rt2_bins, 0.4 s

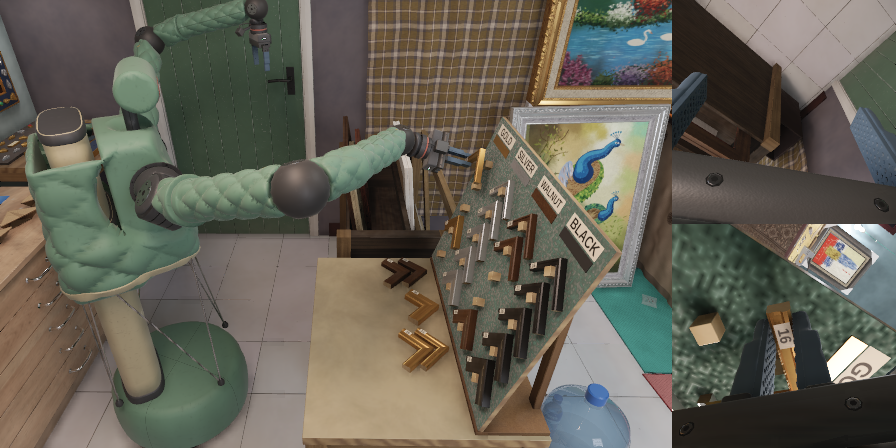R 884 -539 1125, 83 -47 -29, 53 51 68, 15. L 609 377 1240, 0 0 -100, 0 100 0, 110. Base. Camera -27 -1444 1689, 40 75 -54, 88 -47 -1

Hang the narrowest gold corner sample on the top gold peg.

0 138 123 125 128 128 128 255 128 128 128 128 128 128 0 128 128 128
